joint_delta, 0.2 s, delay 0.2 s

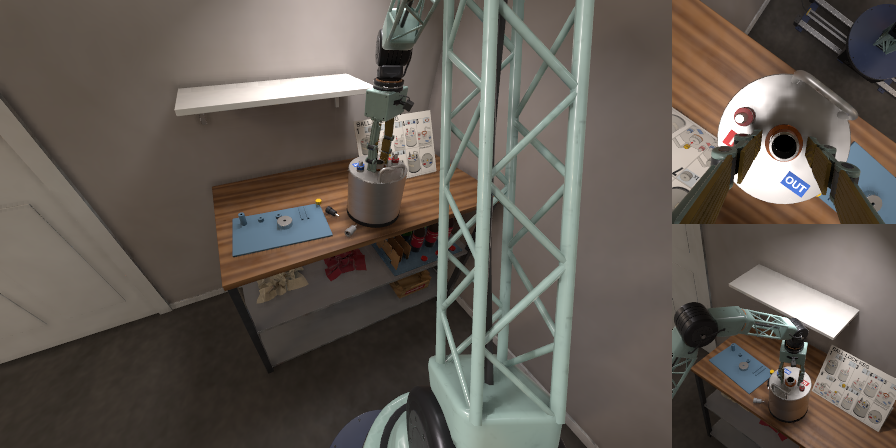R joints 23 31 92 0 57 -50, 759 -306 230, 0 1 -100, -45 89 0, 71. Torso joints 20. Camera 57 176 658, 69 -31 -66, -41 -91 0

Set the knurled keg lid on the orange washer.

R499495499500506496500
